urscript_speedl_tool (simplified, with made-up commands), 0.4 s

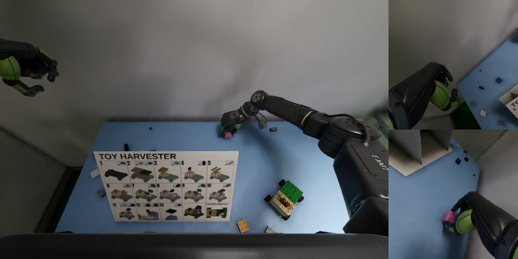R 163 624 428, 0 100 -1, -100 0 -7, 16, tips 15 23 125, 15 65 126, 7 44 68, -10 40 60, -21 40 55. L -359 248 307, 1 100 -1, -17 -1 -98, 12, tips 17 -28 106, 17 -66 107, 6 -44 74, -10 -40 66, -21 -39 59. Base. Head 0 54. Camera 1415, 0 81 59, 100 0 0

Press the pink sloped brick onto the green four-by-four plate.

right: speedl(in_tool([0.001, -0.087, -0.219, 0.01, -0.01, 0.59]), a=5)
right: rq_move(253)
right: set_thumb([0.000, 0.000, 0.000])
right: set_index([0.000, 0.000, 0.000])
right: set_middle([0.000, 0.000, -0.007])
right: set_ring([0.000, 0.002, -0.004])
right: set_little([-0.003, 0.002, -0.007])
left: speedl(in_tool([0.000, 0.000, 0.000, 0.00, 0.00, 0.00]), a=5)
left: rq_move(223)
left: set_thumb([0.000, 0.000, 0.000])
left: set_index([0.000, 0.000, 0.000])
left: set_middle([0.000, 0.000, 0.000])
left: set_ring([0.000, 0.000, 0.000])
left: set_little([0.000, 0.000, 0.000])
set_base([0.000, 0.000, 0.000])
set_head([0.00, 0.00])
